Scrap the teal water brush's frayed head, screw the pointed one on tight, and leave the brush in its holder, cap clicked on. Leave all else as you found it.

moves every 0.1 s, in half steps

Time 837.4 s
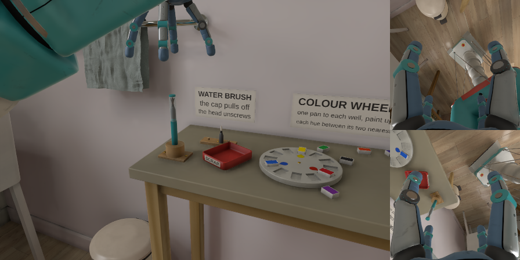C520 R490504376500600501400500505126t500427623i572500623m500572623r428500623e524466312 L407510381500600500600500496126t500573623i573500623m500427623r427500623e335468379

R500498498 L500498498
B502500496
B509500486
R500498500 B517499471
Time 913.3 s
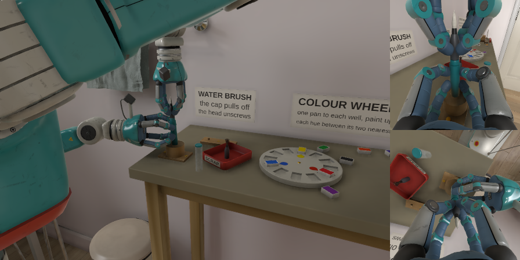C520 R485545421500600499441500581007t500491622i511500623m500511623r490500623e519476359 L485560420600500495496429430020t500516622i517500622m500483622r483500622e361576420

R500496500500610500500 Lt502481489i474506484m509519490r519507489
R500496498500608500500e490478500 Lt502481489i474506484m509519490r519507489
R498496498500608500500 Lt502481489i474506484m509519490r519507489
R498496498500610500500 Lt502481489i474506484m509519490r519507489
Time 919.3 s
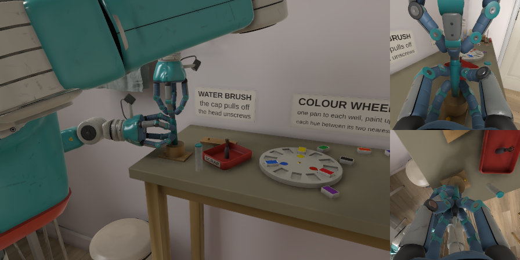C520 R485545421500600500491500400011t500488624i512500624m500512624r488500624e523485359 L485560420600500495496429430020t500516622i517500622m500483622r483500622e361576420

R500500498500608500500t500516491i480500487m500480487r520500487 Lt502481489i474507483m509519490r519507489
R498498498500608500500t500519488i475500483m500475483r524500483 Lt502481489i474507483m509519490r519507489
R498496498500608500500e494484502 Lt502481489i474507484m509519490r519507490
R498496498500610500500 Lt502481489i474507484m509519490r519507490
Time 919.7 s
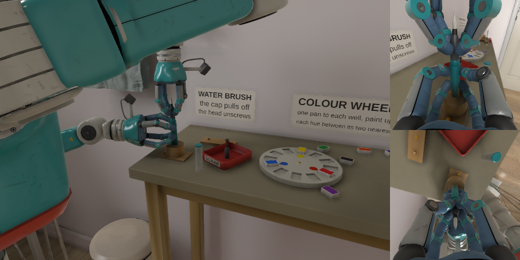C520 R485545421500600500416500446007t500490623i510500622m500511623r490500622e522482359 L485560420600500495496429430020t500516622i517500622m500483622r483500622e361576420

R498496500500608500500 Lt502481489i474507484m509519490r519507490
R500498500500608500500 Lt502481489i474507484m509519490r519507489
R500496500500608500500e494484500 Lt502481489i474507484m509519490r519507489
R498496498500608500500 Lt502481489i474507484m509519490r519507489
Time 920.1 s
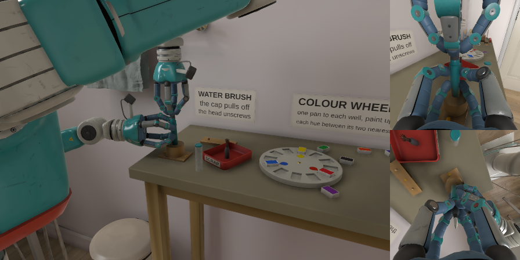C520 R485545421500600500403500524007t500490623i510500622m500511623r490500622e521480359 L485560420600500495496429430020t500516622i517500622m500483622r483500622e361576420

R498496498498608500500 Lt502481489i474507484m509519490r519507490
R500496498500608500500e492482502 Lt502481489i474507484m509519490r519507490
R500496500500610500500 Lt502481489i474507484m509519490r519507490
R498496498500610500500 Lt502481489i474507484m509519490r519507489
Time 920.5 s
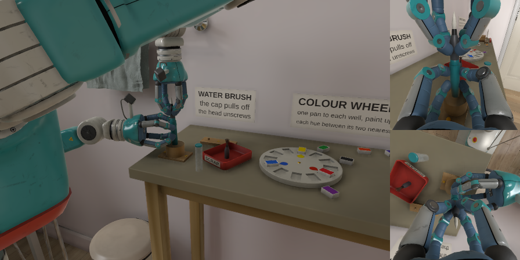C520 R485545421500600500450500587007t500490623i510500622m500511623r490500622e519476359 L485560420600500495496429430020t500516622i517500622m500483622r483500622e361576420

R498498498500606500500e492482500 Lt502481489i474507483m509519490r519507489
R500496498500608500500 Lt502481489i474507483m509519490r519507489
R498496500500608500500e490482502 Lt502481489i474507484m509519490r519507490
R498496500500608500500 Lt502481489i474507484m509519490r519507490
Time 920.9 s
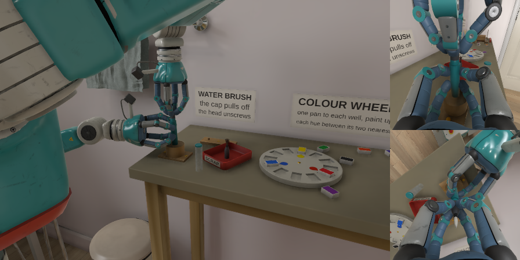C520 R485545421500600500529500596007t500490623i510500622m500511623r490500622e517472359 L485560420600500495496429430020t500516622i517500622m500483622r483500622e361576420

R500496498500608500500e488478499 Lt502481489i474507484m509519490r519507490
R500496498500608500500 Lt502481489i474507483m509519490r519507489
R498496498500608500500 Lt502481489i474507483m509519490r519507489
R498496500500610500500e484476501 Lt502482490i473507483m509520489r518507490
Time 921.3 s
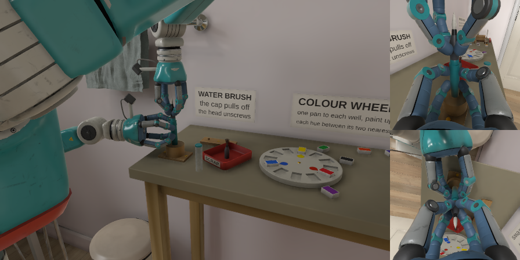C520 R485545421500600501589500546007t500490623i510500622m500511623r490500622e515468359 L485560420600500494496429430020t500515622i518500623m500482623r484500621e361576420

R498496498500610500500 Lt502482490i473506483m509520488r517507491
R498498498500476500500 L498498498500500500500t502483490i472506482m509521487r517507491
R500498498 Lt502484491i472506481m509522487r516507492
L502498500t502484491i472506481m509522487r516507492
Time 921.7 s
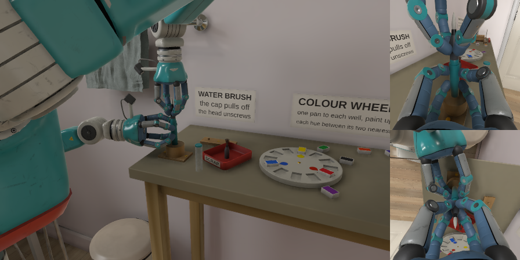C520 R485545421500600501588500547007t500490623i510500622m500511623r490500622e515468359 L485560420600500494496429430019t500515621i518500624m500482623r485500621e361576421

Lt502484491i472506481m509522487r516507492
Lt502484491i472506481m509522487r516507492
Rt500513493i483500489m500482489r517500490 Lt502484491i472506481m509522487r516507492
R498496498t500504498i495500497m500494497r505500497 Lt502484491i472506480m509522486r516506491
R498494498t500499500i501500500m500501500r499500500 Lt502484491i472506480m509522486r516506491
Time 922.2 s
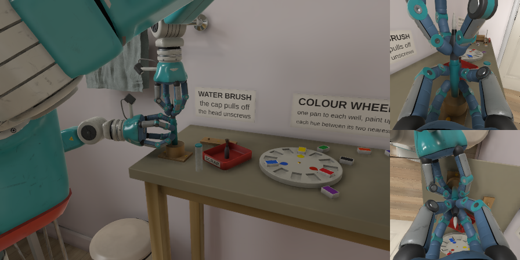C520 R485545421500600501589500546008t500490623i511500623m500511623r489500622e515468359 L485560420600500494496429430019t500515621i518500623m500482623r484500621e361576421

R498492498t500498500i502500500m500502500r498500500 Lt502484491i472506480m509522486r516506491
R500488500t500497500i503500500m500503500r497500500 Lt502483491i472506481m509522487r516506492
R500476500t500495500i504500500m500504500r496500500 Lt502483491i472506481m509521487r516506492
R498460498t500487500i512500500m500512500r487500500 Lt502483491i473506482m509521488r517506492
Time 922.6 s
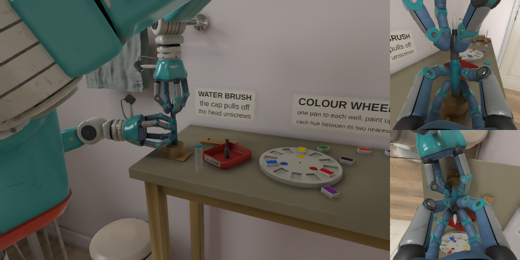C520 R485543421500600500589500546015t500486623i514500623m500515623r486500623e515467358 L485560420600500494496429430019t500516622i517500623m500483622r484500621e361576420

R500444498500494500500t500485500i514500500m500514500r486500500 Lt502483490i473506481m509521487r517506491
R504438490500486498500 Lt502482490i473506481m509521487r517507491
R520446467500476500500e512476459 Lt502482490i473506481m509521487r517507491
R537462442498470500500 Lt502482490i473506481m509520487r517507491
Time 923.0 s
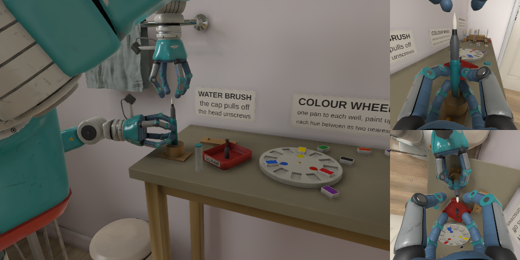C520 R487531418500600501584500555042t500472623i527500623m500528623r473500623e516462353 L485560420600500494496429430019t500516622i517500622m500483622r484500621e361576420

R550478424500468500500 Lt502483490i473506481m509520487r517507491
R550498422500470500500 Lt502483490i473506481m509520487r517507491
R543522432500472500500 Lt502482490i473506481m509520488r517507491
R533540445500472500500 Lt502482490i473506481m509520488r517507491
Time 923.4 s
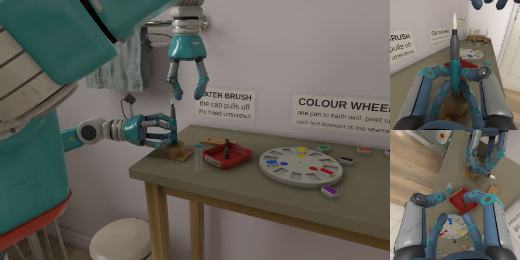C520 R498531403500600501569500573044t500471623i528500623m500529623r472500623e525464336 L485560420600500494496429430019t500516622i517500622m500483622r484500621e361576420

R520556467498474500500e519522479 Lt502482490i473506481m509520488r517507491
R507566486498476500500e512524505 Lt502482490i473506481m509520488r517507491
R500570496500478500500e509528516 Lt502483490i473506481m509520488r517507491
R500564498500480500500 Lt502483490i473506481m509520488r517507491
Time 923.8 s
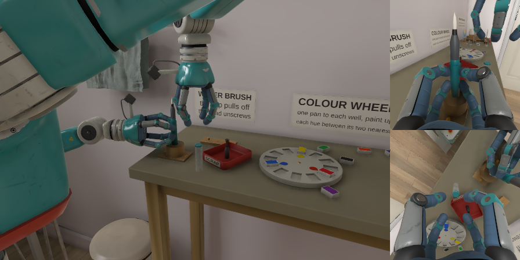C520 R501545399500600500554500584044t500471623i528500623m500529623r472500623e528469335 L485560420600500494496429430019t500516622i517500622m500483622r484500621e361576420

R500548498500484500500 Lt502482490i473506481m509520488r517507491
R498532500500488500500 Lt502482490i473506481m509520488r517507491
R498514500 Lt502482490i473506481m509520488r517507491
Lt502483490i473506481m509520488r517507491
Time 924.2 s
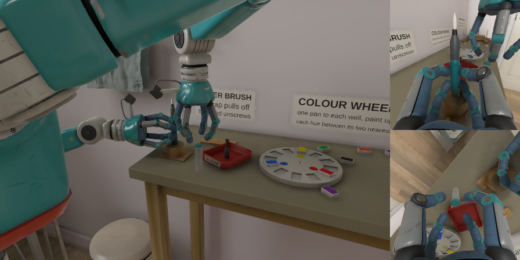C520 R501553399500600500546500589044t500471623i528500623m500529623r472500623e529473337 L485560420600500494496429430019t500516622i517500622m500483622r484500621e361576420

Lt502483490i473506481m509520488r517507491
Lt502483490i473506481m509520488r517507491
R500500498t500506500i496500501m500495500r504500501 Lt502482490i473506481m509520488r517507491
R502512500 Lt502482490i473506481m509520488r517507491
R504528500t500506500i495500500m500495500r504500500 Lt502483490i473506481m509520488r517507491
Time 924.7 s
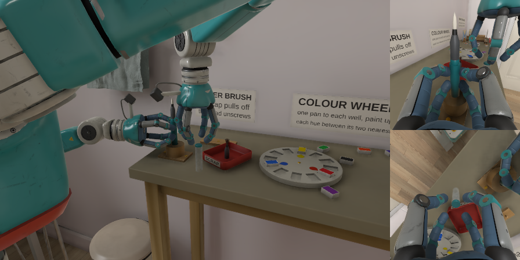C520 R501556399500600500547500589035t500476623i525500624m500525623r475500624e529474338 L485560420600500494496429430019t500516622i517500622m500483622r484500621e361576420

R504540500t500506500i494500500m500495500r506500500 Lt502483490i473506481m509520488r517507491
R502542500t500505500i494500500m500495500r506500500 Lt502483490i473506481m509520488r517507491
R500534500t500505500i494500500m500495500r505500500 Lt502482490i473506481m509520488r517507491
R498524500t500506500i494500500m500494500r506500500 Lt502483490i473506481m509520488r517507491
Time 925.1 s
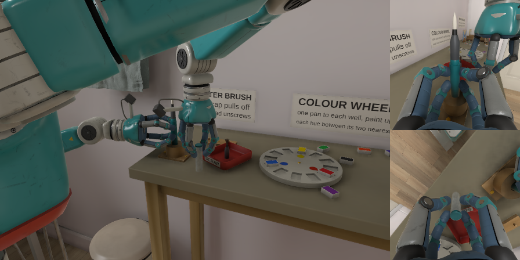C520 R502564399500600500547500588024t500483623i519500624m500520623r480500623e530478340 L485560420600500494496429430019t500516622i517500622m500483622r484500621e361576420

R498510498t500505500i494500500m500494500r506500500 Lt502483490i473506481m509520488r517507491
Rt500506500i494500500m500494500r506500500 Lt502483490i473506481m509520488r517507491
Rt500506500i493500500m500494500r506500500 Lt502483490i473506481m509520488r517507491
Ri493500499r506500499 Lt502483490i472506481m509520488r517507491
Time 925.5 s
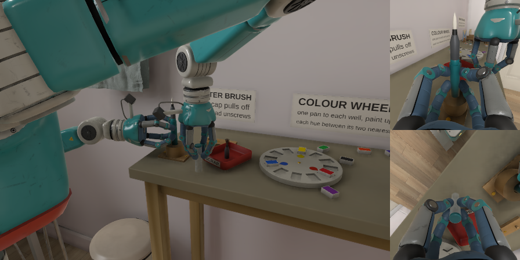C520 R502565399500600500547500589014t500488624i513500625m500515624r485500624e530479341 L485560420600500494496429430019t500516622i517500622m500483622r484500621e361576420

R500498500t500502498i496500498m500496498r503500498 Lt502483490i472506481m509520488r517507491
Rt500509495i488500493m500486493r513500493 Lt502483490i472506481m509520488r517507491
Rt500515491i479500487m500478487r521500487 Lt502483490i472506481m509520488r517507491
Rt500518489i475500483m500474483r525500484 Lt502483490i472506481m509520488r517507491
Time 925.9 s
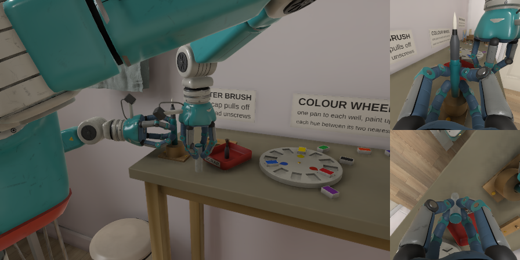C520 R502565399500600500547500589011t500489623i512500623m500514624r487500623e530479341 L485560420600500494496429430019t500516622i517500622m500483622r484500621e361576420

Lt502483490i472506481m509520488r517507491
Ri476500484 Lt502483490i472506481m509520488r517507491
Lt502483490i472506481m509520488r517507491
Lt502483490i472506481m509520488r517507491
R498494498 Lt502483490i472506481m509520488r517507491
R498478498 Lt502483490i472506481m509520488r517507491
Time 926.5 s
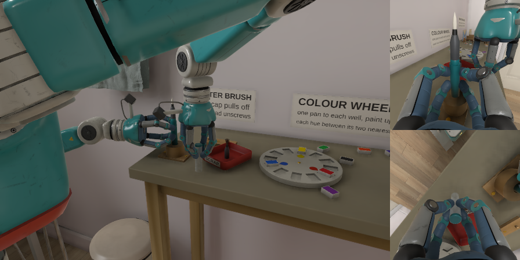C520 R502565399500600500547500589011t500489623i511500623m500514623r487500623e530479341 L485560420600500494496429430019t500516622i517500622m500483622r484500621e361576420

R500460500e494476492 Lt502483490i472506481m509520488r517507491
R500438500 Lt502483490i472506481m509520488r517507491
R500420500 Lt502483490i472506481m509520488r517507491
R498406498 Lt502483490i472506481m509520488r517507491
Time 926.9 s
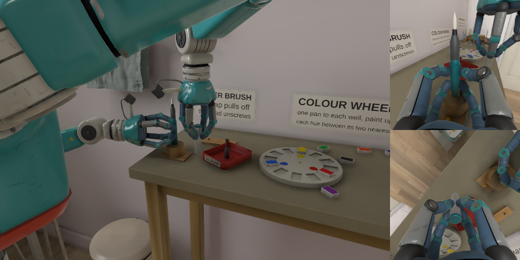C520 R502551399500600500546500589011t500489623i511500623m500514623r487500623e529473337 L485560420600500494496429430019t500516622i517500622m500483622r484500621e361576420

R498396500 Lt502483490i472506481m509520488r517507491
R498394500e485458477 Lt502483490i472506481m509520488r517507491
R496396504500500498500 Lt502483491i472506481m509520489r517507492
R487402519 Lt502483491i472506481m509520489r517507492
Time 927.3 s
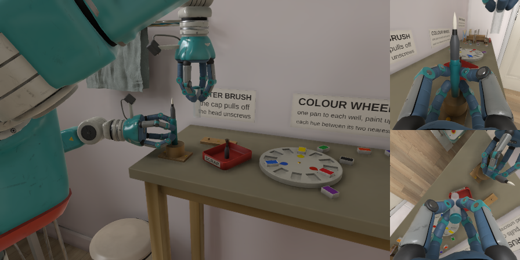C520 R501528400500600500547499589011t500489623i511500623m500514623r487500623e526464332 L485560420600500494496429430019t500516622i517500622m500483622r483500621e361576420

R472416537 Lt502483491i472506481m509520489r517507492
R455444558 Lt502482490i472506481m509520488r517507491
R445470572e458482576 Lt502482490i472506481m509520488r517507491
R444490576e456490580 Lt502482490i472506481m509520488r517507491
